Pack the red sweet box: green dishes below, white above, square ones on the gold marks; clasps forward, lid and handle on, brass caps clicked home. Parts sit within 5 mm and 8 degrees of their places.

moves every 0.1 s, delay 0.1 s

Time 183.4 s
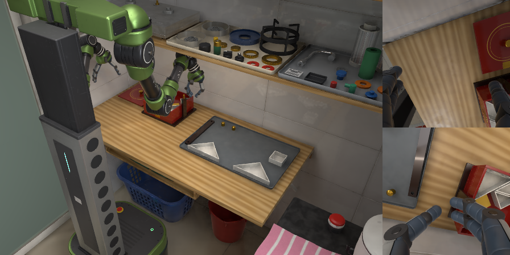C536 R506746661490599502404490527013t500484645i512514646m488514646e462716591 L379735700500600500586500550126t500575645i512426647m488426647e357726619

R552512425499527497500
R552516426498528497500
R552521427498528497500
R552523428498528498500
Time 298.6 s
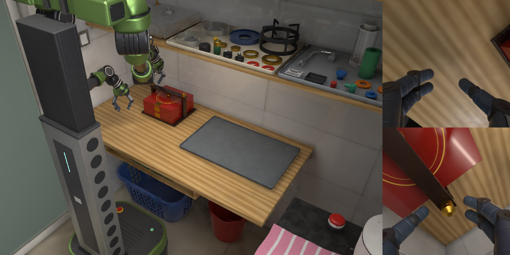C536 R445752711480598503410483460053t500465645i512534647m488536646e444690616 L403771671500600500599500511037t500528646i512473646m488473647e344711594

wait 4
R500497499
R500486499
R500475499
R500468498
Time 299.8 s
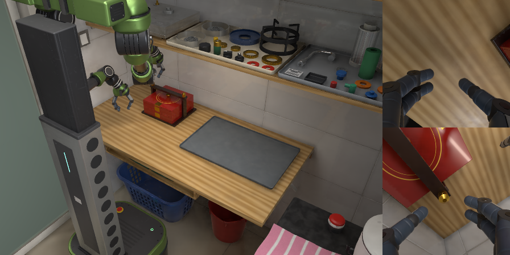C536 R445741711480598504410483460055t500464645i512535647m488536646e444690616 L403771671500600500599500511037t500528646i512473646m488473647e344711594

hold
hold
R504499485
R509500471
R514501456
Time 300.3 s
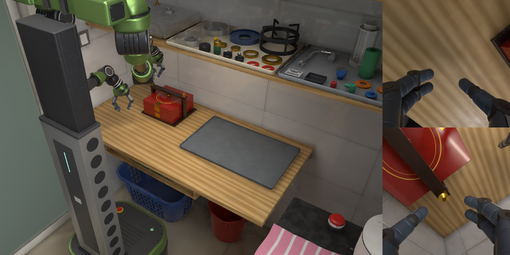C536 R445741711480598503410483460055t500464645i512535647m488536646e444690615 L403771671500600500599500511037t500528646i512473646m488473647e344711594

R517501447
R518501442
R518501440
R518502439
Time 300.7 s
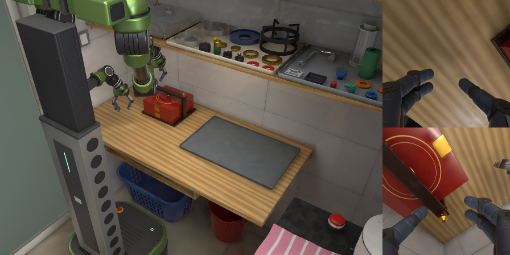C536 R450741696480598504410483460055t500464645i512535647m488536646e446700602 L403771671500600500599500511037t500528646i512473646m488473647e344711594

R518502440
R518502440
R518501440
R518501441
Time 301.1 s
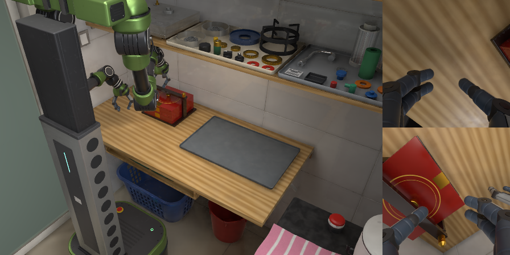C536 R455742677479598504410483460055t500464645i512535647m488536646e448709585 L403771671500600500599500511037t500528646i512473646m488473647e344711594

R517501443
R515501451
R512501460
R508501474
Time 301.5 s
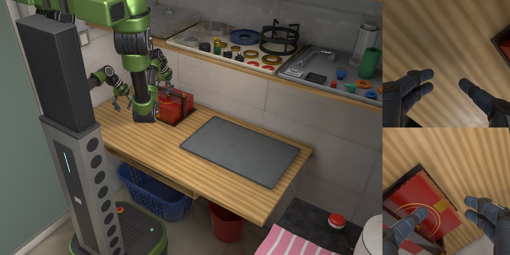C536 R459742661479598504410483460055t500464645i512535647m488536646e448713569 L403771671500600500599500511037t500528646i512473646m488473647e344711594

hold
R501500494
hold
hold
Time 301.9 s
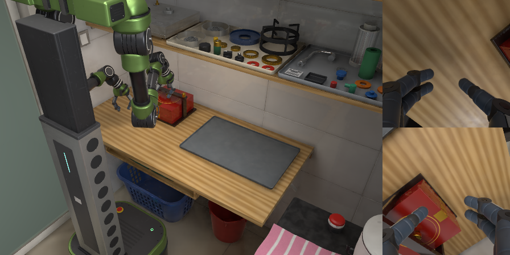C536 R462743653479598504410482460055t500464645i512535647m488536646e448714563 L404771671500600500599500511037t500528646i512473646m488473647e344711594

hold
hold
hold
hold
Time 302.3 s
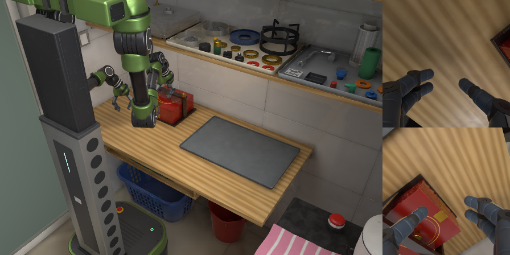C536 R462743653479598503410482460055t500464645i512535647m488536646e448714563 L403771671500600500599500511037t500528646i512473646m488473647e344711594

hold
hold
hold
hold
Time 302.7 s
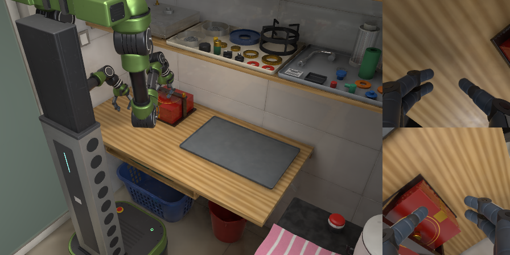C536 R462743653479598503410482460055t500464645i512535647m488536646e448714563 L403771671500600500599500511037t500528646i512473646m488473647e344711594

done
